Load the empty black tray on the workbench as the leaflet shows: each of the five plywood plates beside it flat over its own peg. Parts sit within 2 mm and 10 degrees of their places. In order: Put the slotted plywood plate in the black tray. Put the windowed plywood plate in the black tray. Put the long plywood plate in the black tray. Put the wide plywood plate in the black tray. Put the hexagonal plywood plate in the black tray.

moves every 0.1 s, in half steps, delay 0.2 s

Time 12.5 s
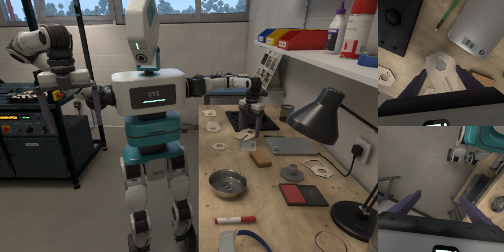C524 R408575418500600500595500533128e351519467 L579637534499600499567500426095e550580605

L565500603502458499500
L565500603502458499500e468502517
L566500602502458499500e480506510
L565500601502458499500
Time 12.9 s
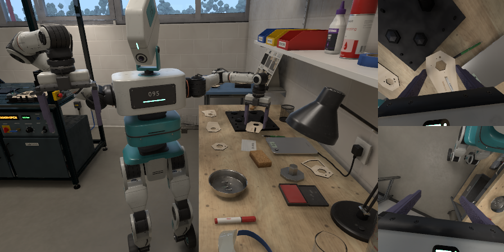C524 R408575418500600500595500533128e351519467 L593637556499600499587501450095e541579610

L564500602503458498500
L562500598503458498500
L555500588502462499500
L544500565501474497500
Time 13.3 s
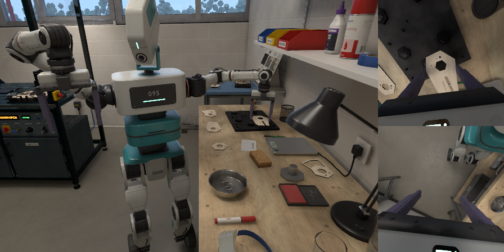C524 R408575418500600500595500533128e351519467 L607637579499600499598501480095e540577610

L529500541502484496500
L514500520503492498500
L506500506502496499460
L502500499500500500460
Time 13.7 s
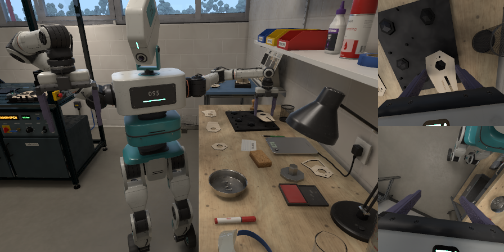C524 R408575418500600500595500533128e351519467 L615637592500600500600500499085e542577609

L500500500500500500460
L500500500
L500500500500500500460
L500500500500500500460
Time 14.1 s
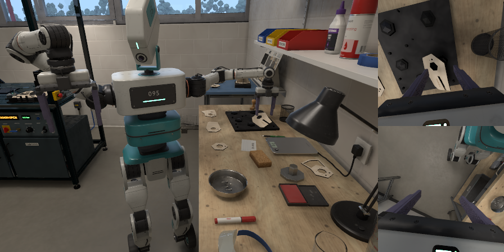C524 R408575418500600500595501533128e351519467 L615637592500600500600500499070e542577609

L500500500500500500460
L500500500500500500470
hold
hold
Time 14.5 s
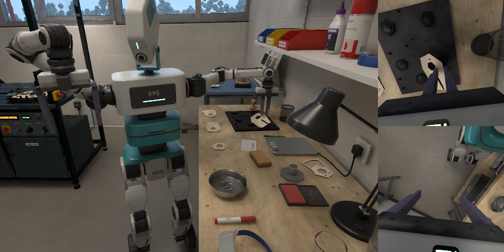C524 R408575418500600500595501533128e351519467 L615636592500600500600500499000e542577609

L500500500500500500540
L500500500500500500540
L500500500500500500540
L500500500500500500540
L500500500500500500540
L500500500500500500540
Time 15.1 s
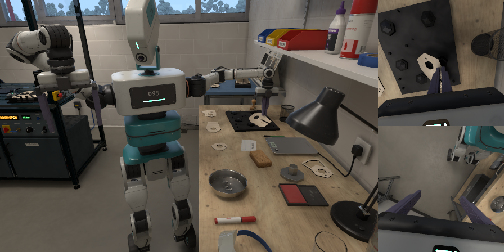C524 R408575418500600500595501533128e351519467 L615637592500600500600500499026e542577609

L500500500500500500540
L500500500500500500539
hold
hold
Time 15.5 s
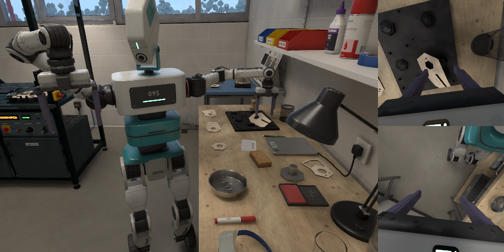C524 R408575418500600500595501533128e351519467 L615637592500600500600500499094e542577609

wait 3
L501500495 B500500501
R503500498 B500500504
R506500499500498500500 L503500493500502500500 B500500507
R508500498 L504500491 B500500509
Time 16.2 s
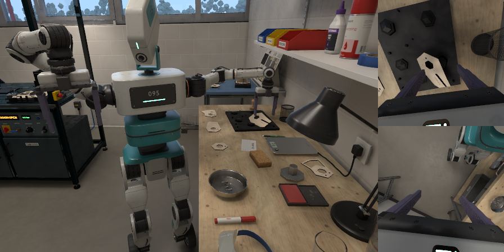C524 R408575418500600500594500533128e352519466 L615636592500600500600500500104e542577610

R510500497500498500500 L505500485500502500500 B500500511
R510500497500498500500 L506500480500504500500 B500500514
R508500498500498500500 L508500474500504500500 B500500516
R508500498500498500500 L510500470500506500500 B500500517
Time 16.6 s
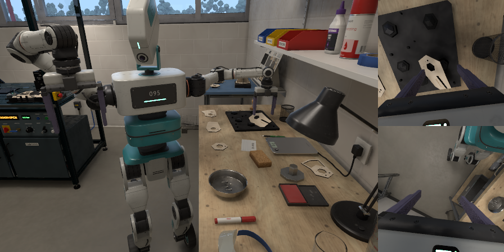C524 R414575416500600500593500538128e356518462 L614636595500600500600500501104e541576612

R506500499 L513500464500506500500 B500500519
R506500499500498500500 L516500460500506500500 B500500520
R506500499 L515500458500508500500 B500500521
R506500499 L515500456500508500500 B500500522
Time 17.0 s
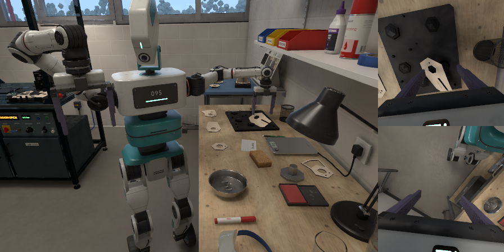C524 R421575415499600500590501543128e360518458 L613636597500600500600500503104e541576615

R504500500 L518500452500508500500 B500500523
R504500500500498500500 L518500449500508500500 B500500524
L518502449497508499500 B500500524
L518502449497510499500e526508485 B500500523
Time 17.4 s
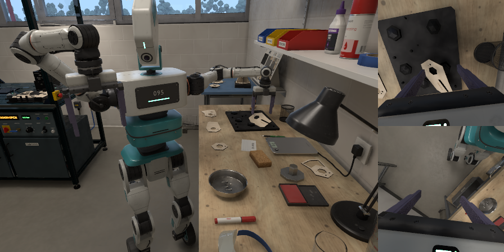C524 R432575413499600500586501551128e368517450 L613636598500600501600500503104e541575619

R498500501 L519500446500510500500 B500500522
R497500499 L519500446500508500500 B500500521
R497500499500502500500 L518500449500508500500 B500500520
R496500500 L518500452500508500500 B500500518
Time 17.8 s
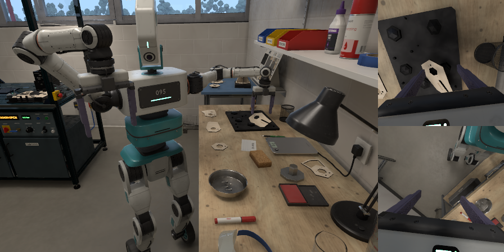C524 R439575412499600500582501557128e372517446 L613637598500600500600500503104e541576621

R494500501 L517500455500508500500 B500500517
R493500500 L515500458500508500500 B500500515
R495500499500502500500 L514498461500506500500 B500500513
R493500500 L512498465500506500500 B500500511
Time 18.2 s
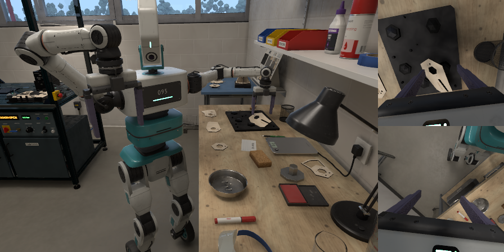C524 R445575412499600500579501561128e377517442 L613637597500600500600500502104e543575623

R491500501500502500500 L510500470500506500500 B500500509
R491500501 L509500476 B500500506
R491500501500502500500 L508500479500502500500 B500500503
R490500499500504500500 L507500484500504500500
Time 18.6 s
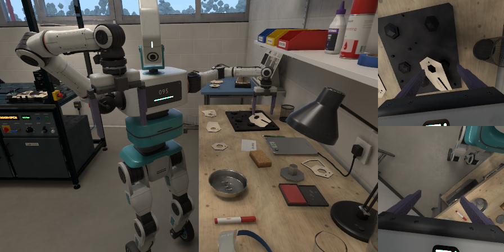C524 R447575412499600500579501562128e378518440 L614636595500600500600500501104e545575623

R491500501 L504500488
R494500501 L502500492
R496500500 L501500495
hold
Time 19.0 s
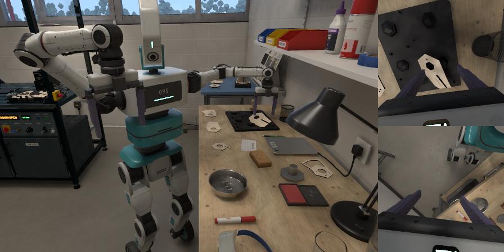C524 R445575412499600500580501561128e376518440 L615636592500600500600500500104e546575622

hold
hold
L493500504503500493496
L486500511507500484500
L480500517510500478500
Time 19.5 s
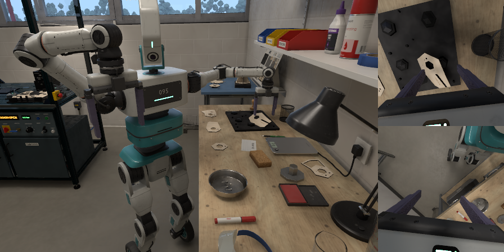C524 R445575412499600500580501561128e376519440 L615636592500600500600500500104e546574622

L475502520512498477500
L473502521512498474500
L475500520514500473500
L475498520512500474500
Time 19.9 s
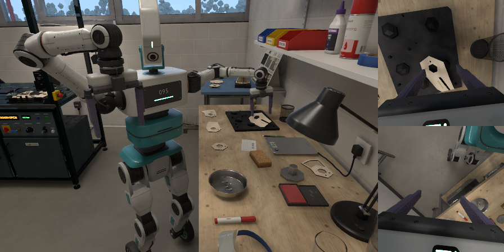C524 R445575412499600500580501561128e376519440 L610637596517598509598483500100e532574630

L476500519511500475500e440504520
L477500516510500478500e447506516
L482498513509500483500e461504512
L490500506504498491500
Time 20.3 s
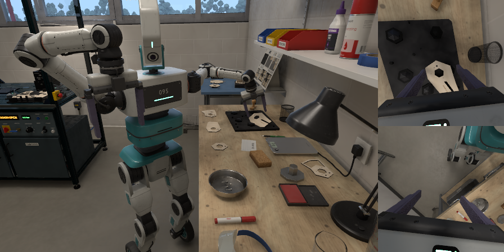C524 R445576412499600500580501561128e376519440 L605637600537591518593463497100e519574634

hold
L500500500
hold
hold
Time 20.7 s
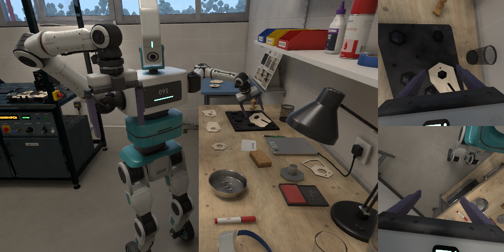C524 R445575412499600500580501561128e376519440 L603637601542588521590457497100e516574635

hold
L505510504501502502500
L509518506
L509518506
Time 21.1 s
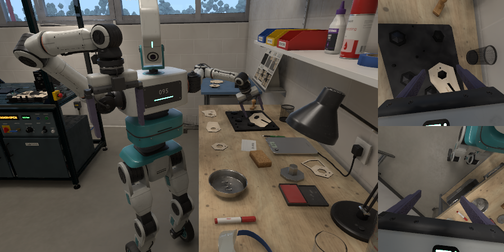C524 R445575412499600500580501561128e376519440 L603637602542588521591458496100e517574635

L507516503
L505512501
L504508502
hold
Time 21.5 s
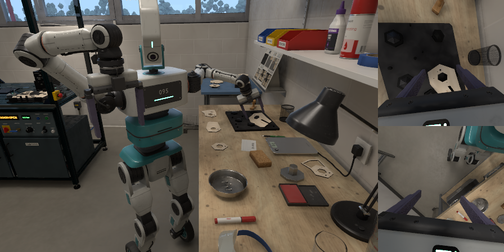C524 R445575412499600500580501561128e376519440 L605641602542589521591458496100e518574635

hold
L500500500500500500460
L500500500500500500460
L500500500500500500460
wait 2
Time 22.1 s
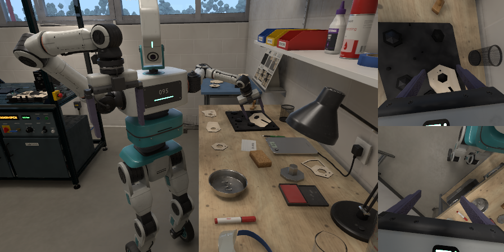C524 R445575412499600500580501561128e376519440 L605641603542589521591458496100e518574635

L500500500500500500490
L500500500500500500490
L500500500500500500490
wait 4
L502492499
L503486501499502503500
L505482501497504507500
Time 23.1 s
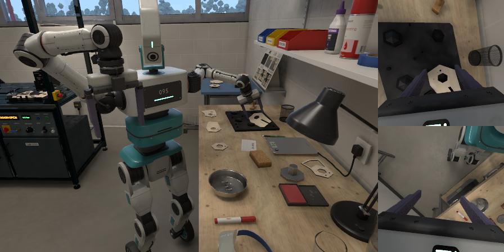C524 R445575412499600500580501561128e376519440 L605641603542589521591458496090e518574635

L512482500496504512500
L516486500494506518500
L521490499492510521500
L525492499491512524500e549506484
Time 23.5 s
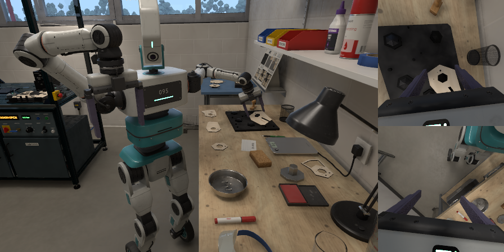C524 R445575412499600500580501561128e376519440 L607637603536592517593465494090e522573634

Re500500500 L527496498490512527500e558504479
L527502498490510527500
L525504499491510524500
L521504499491510520500
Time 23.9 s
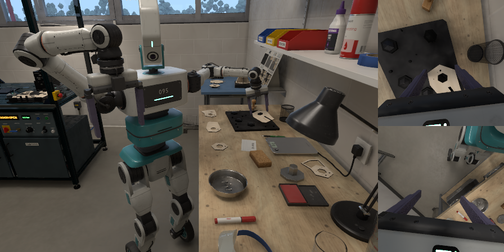C524 R445575412499600500580501561128e376519440 L612636603518598508598483488090e534573629

L516504500493508516500
L512504500496506512500
L509502499496504509500
hold
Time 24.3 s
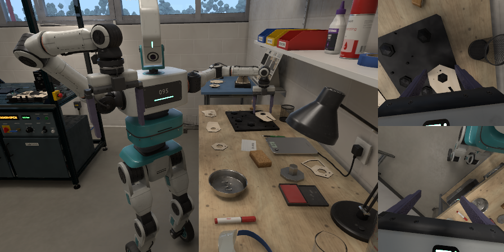C524 R445575412499600500580501561128e376519440 L616637602504600501598497482090e543573624

hold
hold
hold
hold
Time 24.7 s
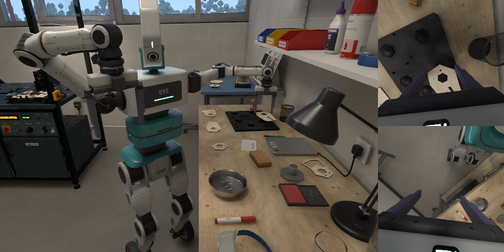C524 R445575412499600500580501561128e376519440 L617637602501600500598499481090e544573624

L501508502501500502500
L502518503
L504522502
L501522502
